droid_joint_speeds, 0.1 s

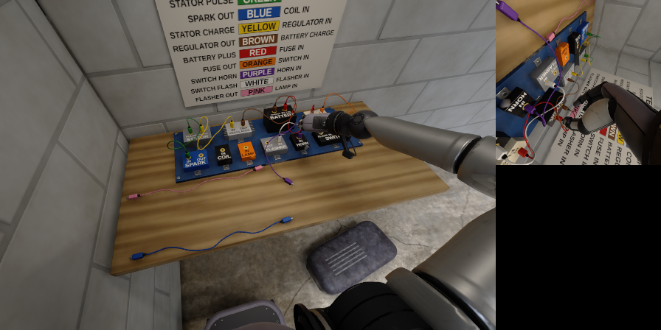R joints 144 70 17 97 -32 -12 -114, 581 -340 169, 74 -28 -62, 34 94 -1, 14, tips 13 20 104, 13 58 106, 5 37 62, -8 34 56. Torso joints 800. Base. Head -14 52. Camera 123 -22 616, 60 -15 -78, -25 -97 0

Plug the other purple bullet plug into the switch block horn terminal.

[0.86, -1.13, -1.32, 0.92, 0.09, 1.46, 0.98, 0.82, 0.000, 0.000, 0.000, 0.000, 0.000, 0.000, 0.000, 0.000, 0.000, 0.000, 0.000, 0.000, 0.000, 0.000, 0.000, 0.00, 0.00, 0.00]
